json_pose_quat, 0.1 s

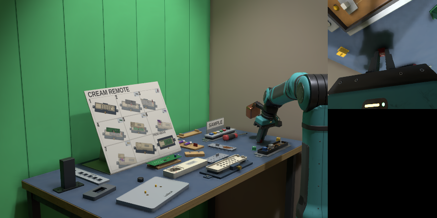R 449 -493 21, 31 -11 -94, 34 94 0, 16. Camera -244 1280 514, 57 -80 -18, -82 -58 -1
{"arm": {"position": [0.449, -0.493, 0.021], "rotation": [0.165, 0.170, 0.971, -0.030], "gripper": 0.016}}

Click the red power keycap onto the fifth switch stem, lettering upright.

{"arm": {"position": [0.442, -0.490, 0.044], "rotation": [0.165, 0.160, 0.973, -0.028], "gripper": 0.000}}
